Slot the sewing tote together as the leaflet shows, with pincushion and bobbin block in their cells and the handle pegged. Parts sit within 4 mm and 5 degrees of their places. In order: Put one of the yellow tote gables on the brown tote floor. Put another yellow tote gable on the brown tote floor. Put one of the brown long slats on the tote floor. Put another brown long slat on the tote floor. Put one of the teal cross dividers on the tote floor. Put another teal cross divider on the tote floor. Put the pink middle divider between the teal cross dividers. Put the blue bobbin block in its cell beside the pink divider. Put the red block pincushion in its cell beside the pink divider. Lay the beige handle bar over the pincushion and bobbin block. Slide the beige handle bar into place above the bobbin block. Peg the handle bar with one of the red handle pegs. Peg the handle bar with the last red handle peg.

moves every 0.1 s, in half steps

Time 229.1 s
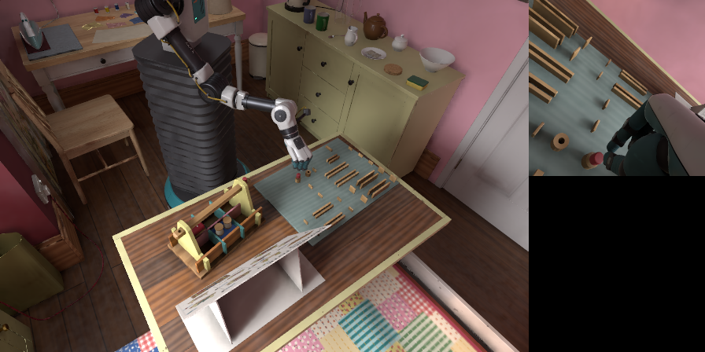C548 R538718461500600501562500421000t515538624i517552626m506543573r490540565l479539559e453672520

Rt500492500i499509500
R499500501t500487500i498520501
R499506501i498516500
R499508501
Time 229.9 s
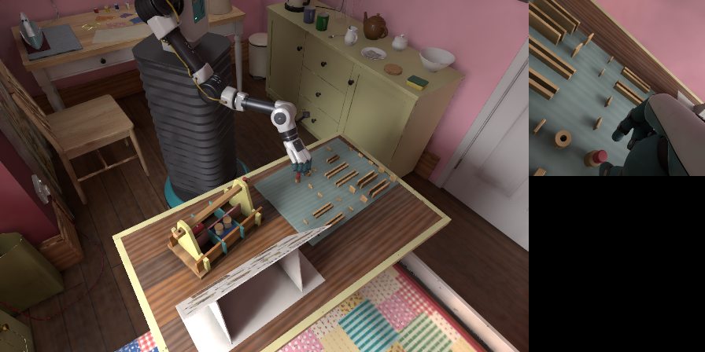C548 R538721461500600500562500421016t515525624i515568626m506543574r490540566l479539560e453672520

R500508503
R500508503
R497508503
R497512503
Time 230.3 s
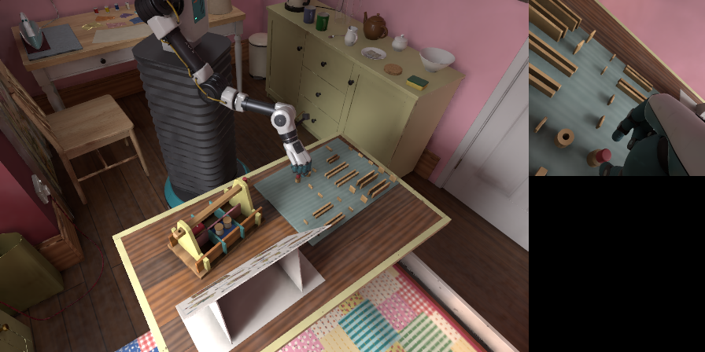C548 R538724461500600500562500422016t515525624i515568626m506543574r490540566l479539560e453672520

R499514501
R499516501
R500512503
R500508503
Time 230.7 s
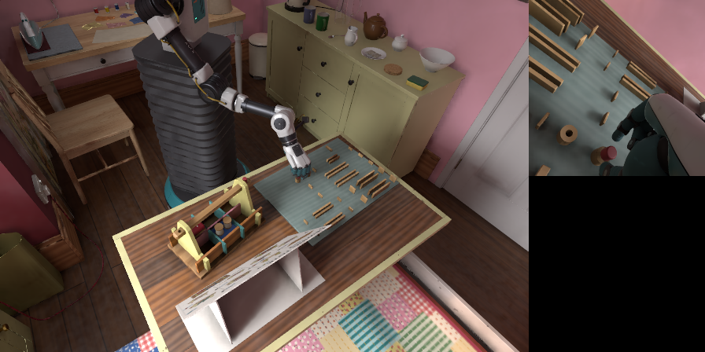C548 R538727461500600501562500421016t515525624i515568626m506543574r490540566l479539560e453672520

hold
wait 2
R499496501t500506500i500494500
R499498501
Rt500505500i501493500
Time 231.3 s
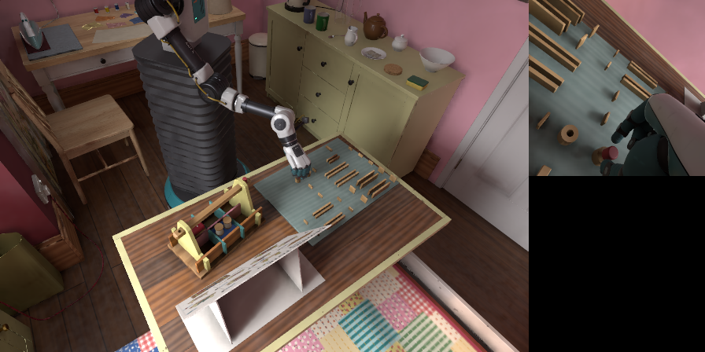C548 R538728461500600501562500421010t515529624i515564626m506543574r490540566l479539560e453672520

R499498501t500504500i501493500
R499500501t500504500i501494500
Rt500505500i501493500
R499500501t500504499i500495498m500500499r500500499l500500499
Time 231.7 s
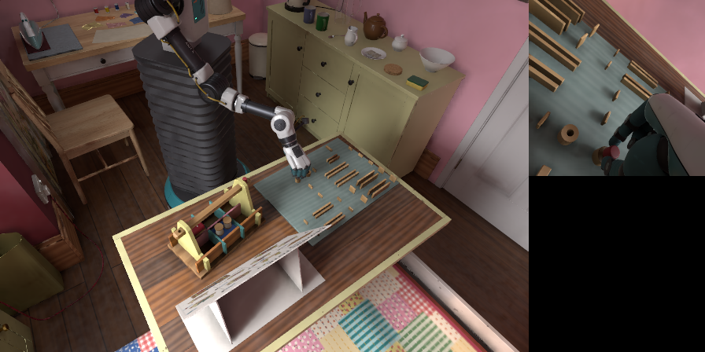C548 R538728461500600500562500421005t515532625i516559626m506543574r490540566l479539560e453672520

Rt500508497i501491496m500500497r500500497l500501498
Rt501512496i502488495l501500497
R499498501i502489496m500500497r500500497l501501497
Rm500500497r500500497
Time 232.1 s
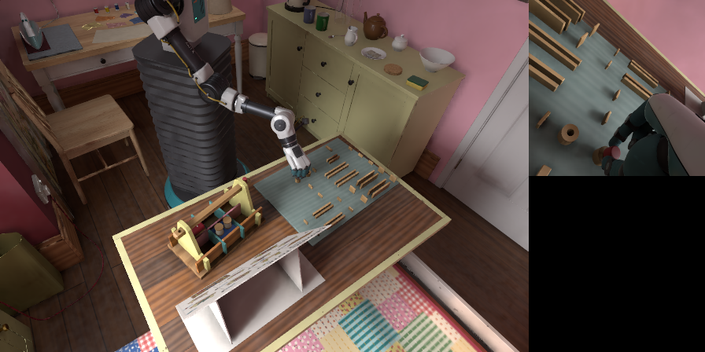C548 R538729461500600501562500421003t515532624i516557625m506543571r490540563l479539557e453672520

Rm500500497r500500497l501500498
Rm500500497r500500497l500500498
R499486501
R499468501m500500497r500501497l500500498
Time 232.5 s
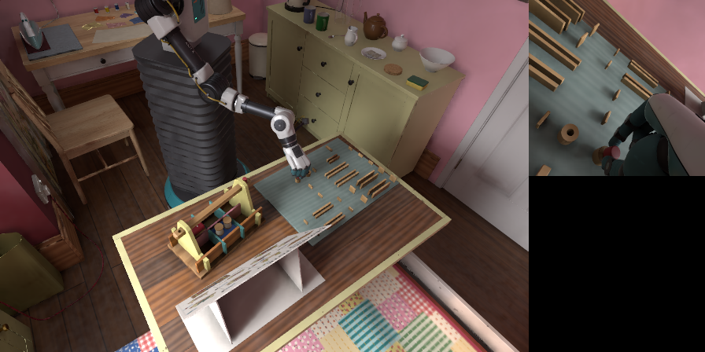C548 R538728461500600501562500421004t515532624i516557625m506544568r490540560l479540554e453672520

R499452501
R498444504m500500497l500501498
R498456504t502512496m500500497r499501498
R500474503
